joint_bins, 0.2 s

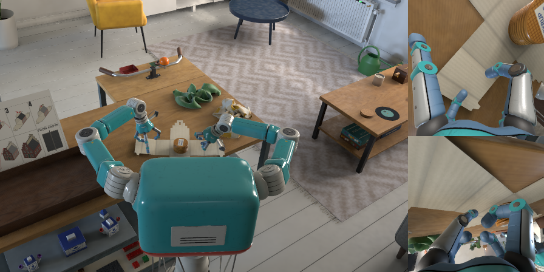R joints 75 46 -69 99 73 -55 -12, 544 -68 37, 33 45 -83, 5 87 49, 10, tips 0 -4 126, 20 0 91, 0 19 91, -20 0 91. L joints 74 48 -59 79 -87 84 -48, 552 187 45, -1 -28 -96, -3 -96 28, 47, tips 0 29 111, 95 0 110, 0 -32 112, -95 0 110. Torso joints 340. Base. Camera -973 120 1348, 76 -10 -64, -8 -100 6

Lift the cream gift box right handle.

122 146 133 137 137 129 116 12 128 128 128 128 128 128 128 128 128 128 128 128 130 132 128 128 129 133 126 90 128 128 128 128 128 128 128 128 128 128 128 128 128 128 128 128
